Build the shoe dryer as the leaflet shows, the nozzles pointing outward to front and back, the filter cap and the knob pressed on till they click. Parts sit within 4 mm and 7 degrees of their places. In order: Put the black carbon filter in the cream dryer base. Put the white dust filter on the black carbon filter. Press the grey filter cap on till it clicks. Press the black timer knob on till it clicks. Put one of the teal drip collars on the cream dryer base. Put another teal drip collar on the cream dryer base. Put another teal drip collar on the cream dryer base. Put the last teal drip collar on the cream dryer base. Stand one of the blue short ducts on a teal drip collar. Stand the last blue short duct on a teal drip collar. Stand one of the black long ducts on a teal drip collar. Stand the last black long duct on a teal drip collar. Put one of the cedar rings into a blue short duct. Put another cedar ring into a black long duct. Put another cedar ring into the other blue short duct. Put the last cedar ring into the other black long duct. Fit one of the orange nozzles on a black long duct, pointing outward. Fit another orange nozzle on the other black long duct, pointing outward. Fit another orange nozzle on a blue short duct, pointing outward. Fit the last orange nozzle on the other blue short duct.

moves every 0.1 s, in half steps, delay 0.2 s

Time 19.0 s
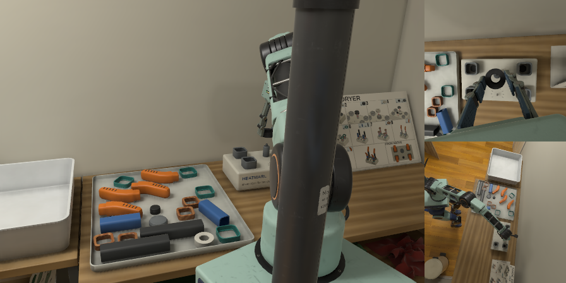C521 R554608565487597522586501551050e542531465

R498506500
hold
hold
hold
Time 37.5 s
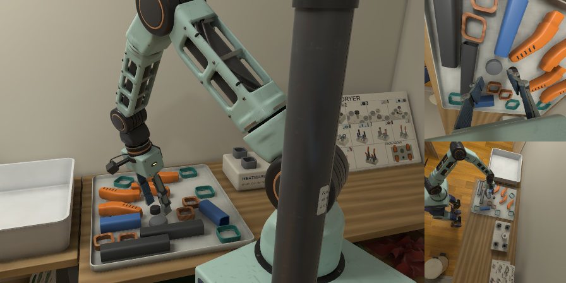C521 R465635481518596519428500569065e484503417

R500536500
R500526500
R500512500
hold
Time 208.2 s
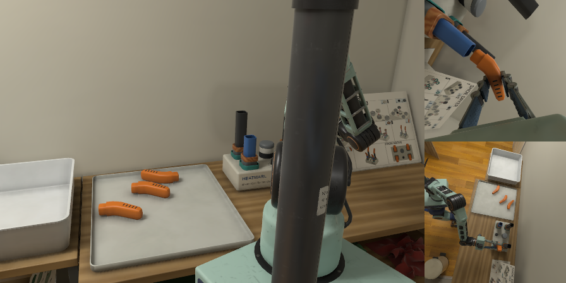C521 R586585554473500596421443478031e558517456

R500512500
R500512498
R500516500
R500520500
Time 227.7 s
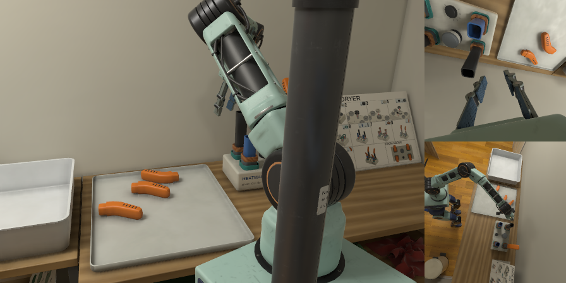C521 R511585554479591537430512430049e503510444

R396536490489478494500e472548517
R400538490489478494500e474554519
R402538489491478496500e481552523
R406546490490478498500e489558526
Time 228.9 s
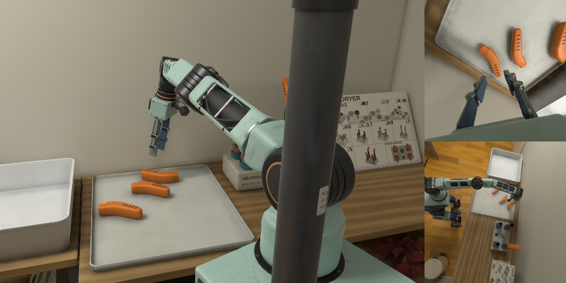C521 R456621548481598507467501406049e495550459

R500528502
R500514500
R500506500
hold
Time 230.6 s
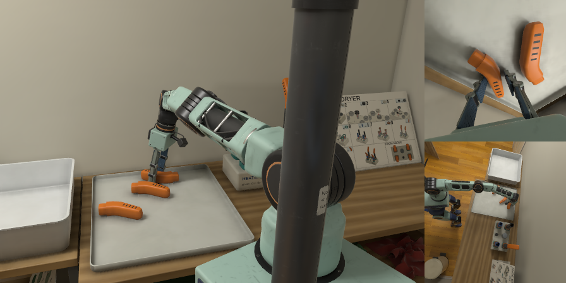C521 R454645548479597508467500406049e495562460

R502500500500500500460
R500500500500500500461
hold
hold
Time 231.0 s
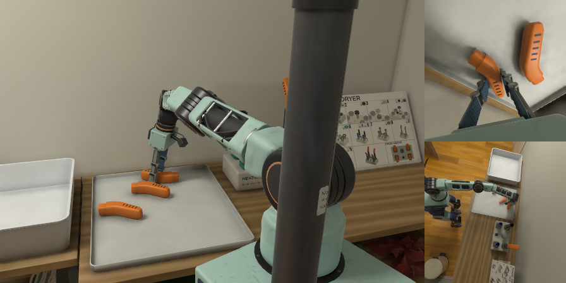C521 R454645548479597508467500406032e495562460

hold
hold
R502476500
R506452501502502500500
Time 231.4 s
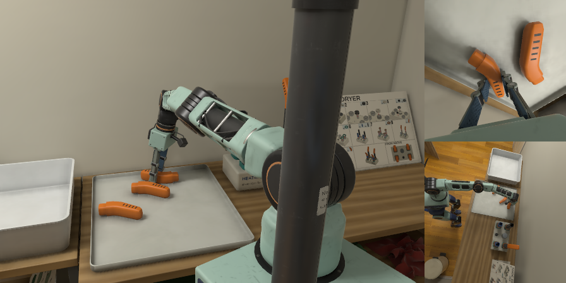C521 R454645548479597508467500406031e495562460

R516426501506506501500e469426473
R529414500508512502500e465406460
R546408503513518505500e469394453
R560414504515522507500
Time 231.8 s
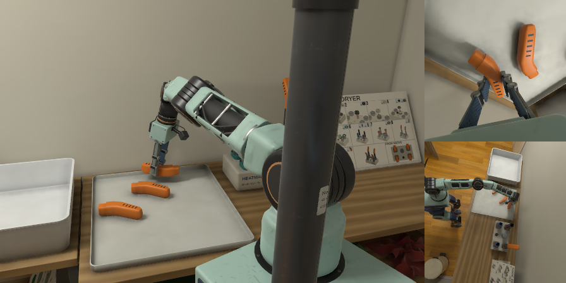C521 R455638548478597509466501406031e491553457

R569418503517526507500
R573424502519528508500
R575430503518528510500
R577434503518528512500
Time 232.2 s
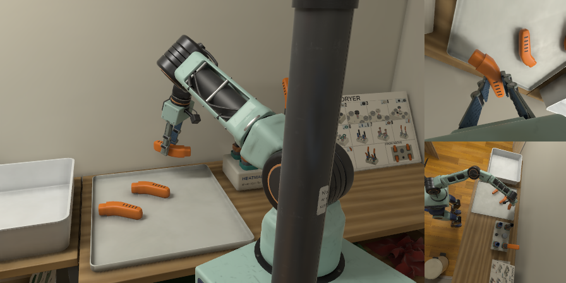C521 R468617549475594525450510414031e487529446

R578436505520526514500
R576438505519526516500e529438467
R576440505517526516500
R576442505519526516500
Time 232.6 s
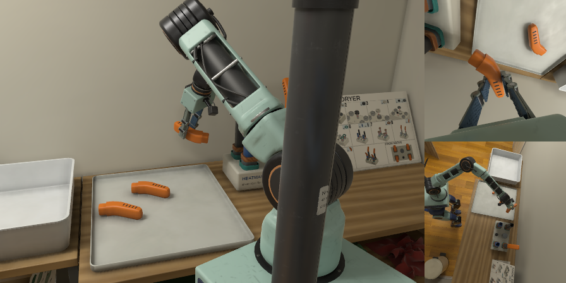C521 R485602550474586544432516428031e492512437

R576448505519524518500
R576452505518524520500
R575456505518522520500e544466484
R575458505520522522500e539474487
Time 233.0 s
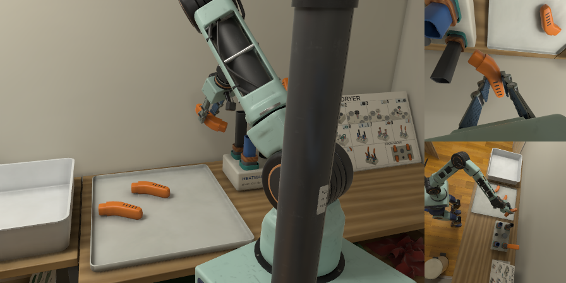C521 R502589550473574561418515445031e500499431

R576464505520522524500e536482495
R576468505520520524500e528490502
R578472505520520524500
R576478505520518524500
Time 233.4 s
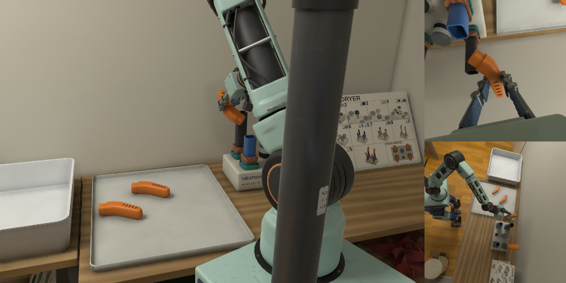C521 R518580551473560576408507462031e509493428

R576482505519516526500
R576486505521516527500
R576490505521516527500
R577496503521514529500
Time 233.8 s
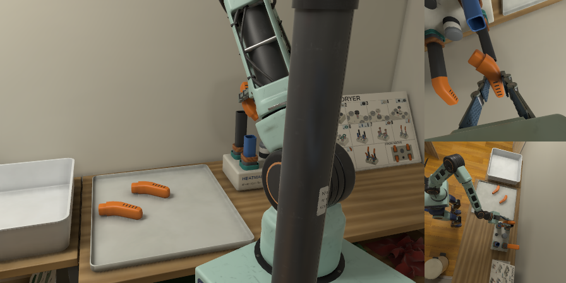C521 R535575552475543587403494475031e515493431

R578498505521512529500
R576502505521510529500e534540556
R577504503521510529500
R577506503521508529500
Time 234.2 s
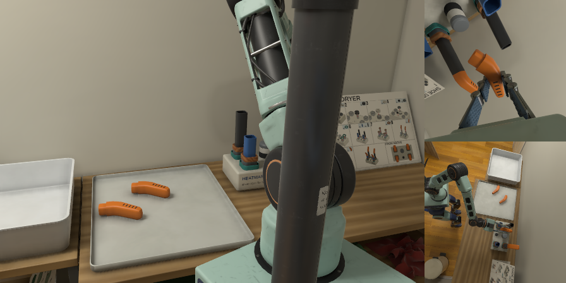C521 R552574553478523595404477483031e521499440

R579508503523508529500
R579510503522506531500
R577516501522504531500
R571522500519504526500e583554533
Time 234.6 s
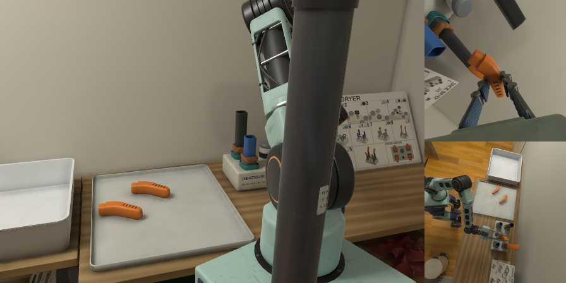C521 R569575553481503598410460484031e532509452

R557530501516504522500e584546521
R539536500511502514500e571540514
R518534500e545528509
R504526501e528516503
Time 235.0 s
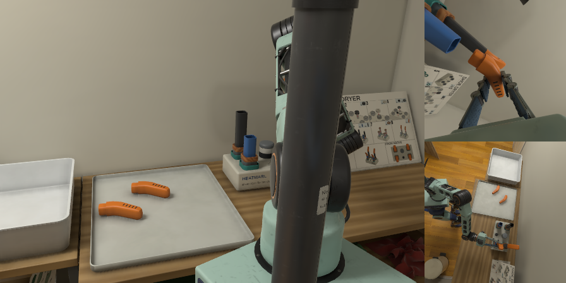C521 R584580554485484598419445479031e549520459

R498512500500500500500e517504497
Re515498495
R500500500
Re513496494
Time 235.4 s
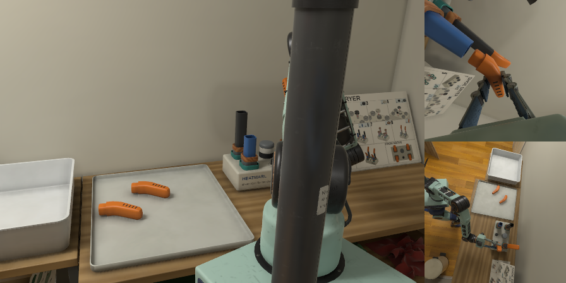C521 R586585554486481597421443477031e557524460

hold
hold
hold
R498504502500502502500e507496497
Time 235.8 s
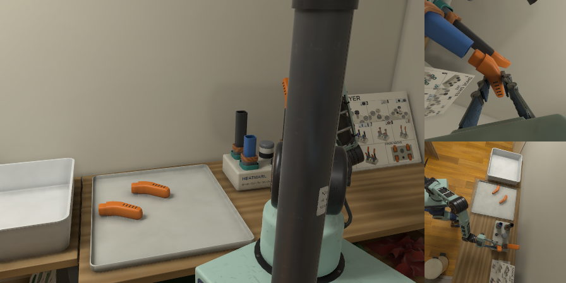C521 R586585554486481597421443477031e559523459

R496506501498502502500e511496496
R498510502498502502500e513498496
R498512502e515504497
R500514500e517506497
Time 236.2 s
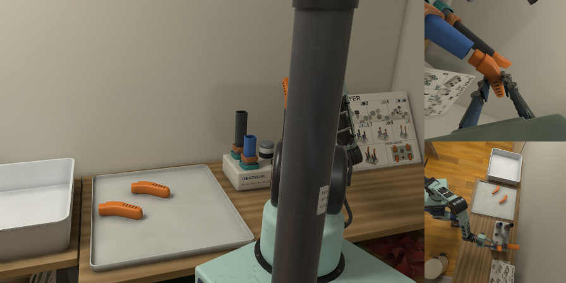C521 R586586554487482597421443479031e560523459

R500514500e516508499
R500516500e518510500
R500522500e518514502
R500524500e513516505
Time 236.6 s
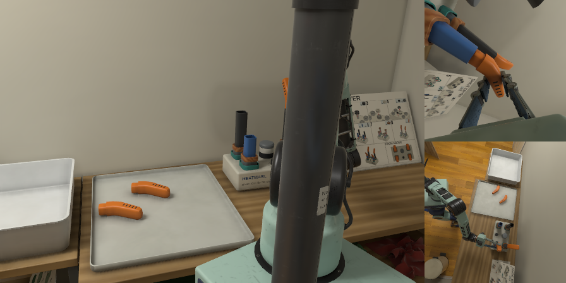C521 R586589554487482598421442479031e564524458

R500520500
R500512500
hold
hold
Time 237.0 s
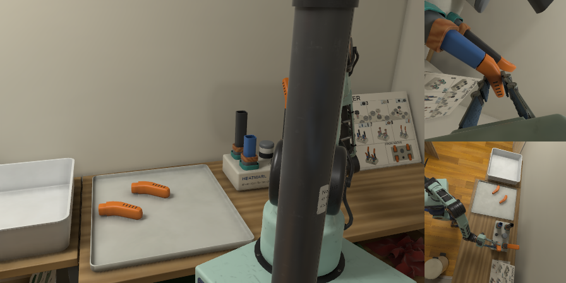C521 R586594554487482598421442479031e567527459

R500504498500500500520
hold
R500502500
hold
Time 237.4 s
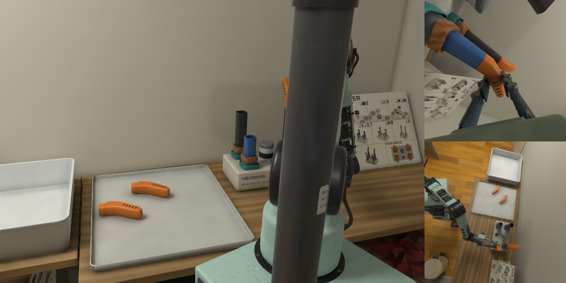C521 R586594554487482597421442479032e567528459

hold
R500500500
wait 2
R513486488498502498500
R525472474497502495500
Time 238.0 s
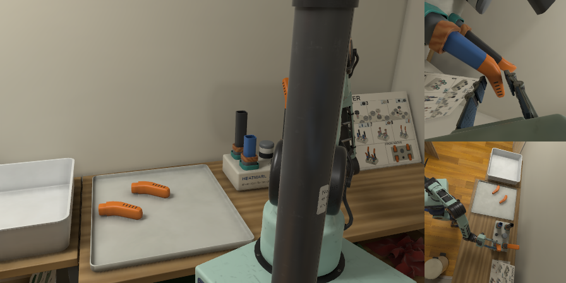C521 R586594554487482597421442479051e567528459

R531460469494506487500
R528460473492510478500
R518464483489510471500
R510470490488510469500
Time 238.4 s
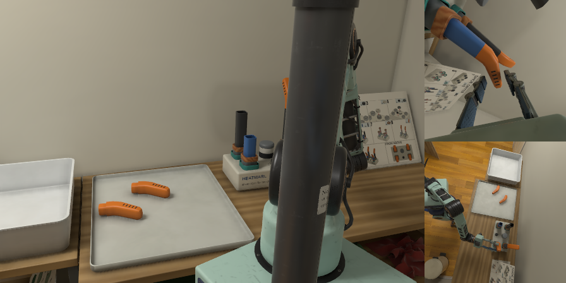C521 R590589549489485598418446482051e567521456

R507474495486510467500
R505478497486510467500
R500480498486510469500
R500482502486510469500e454464477
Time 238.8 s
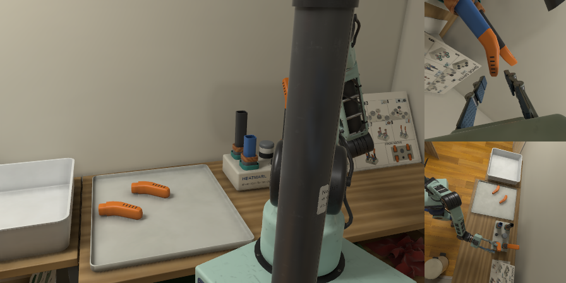C521 R593583547494494600408462492051e560510450

R497484504484508468500
R497484504484506468500
R498482502484506468500
R495486503484504468500
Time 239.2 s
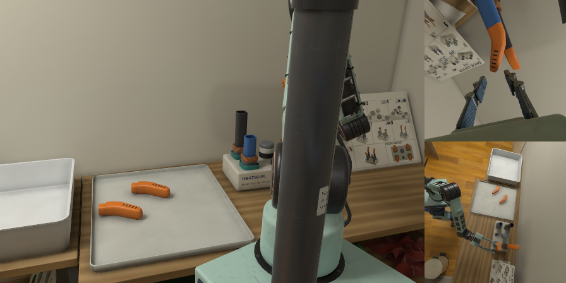C521 R593578547501508600401489502051e551502445

R495486505482504468500
R495488505482504468500
R493488505482502468500
R495488505482500470500
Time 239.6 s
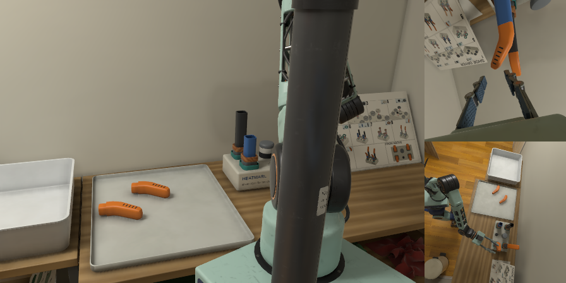C521 R592575547508519598401513505051e544495439

R495490505480500469500
R495490505480500469500
R493492505480498469500
R495492505479498471500
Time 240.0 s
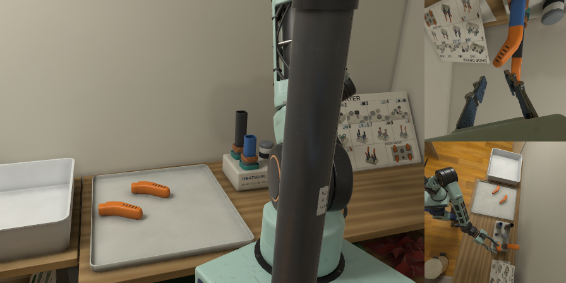C521 R592573548513529595406534503051e538491434

R495492505479498471500
R493494505477496471500
R495496505477494473500
R495496505477494473500
